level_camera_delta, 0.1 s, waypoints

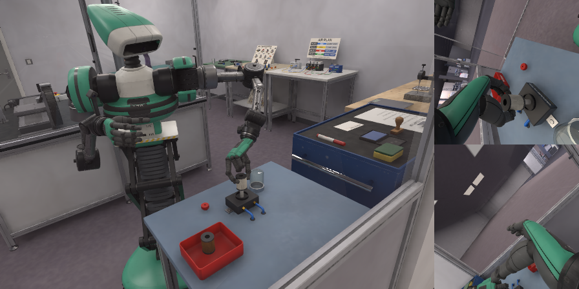R -244 258 751, 100 4 4, 4 -8 -100, 96, tips 15 -12 123, 21 106 124, 4 106 125, -13 107 122, -28 104 102. L 50 498 802, 18 90 -40, 90 1 43, 31, tips 15 -24 124, 24 -71 126, 6 -69 125, -10 -43 56, -22 -42 51. Base. Camera 611, -3 41 91, 100 7 0

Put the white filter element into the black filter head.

R500500500500500500500t500500500 L501500500501500500486t501487498i499509498m500504499r499500500l501501501 B500500500
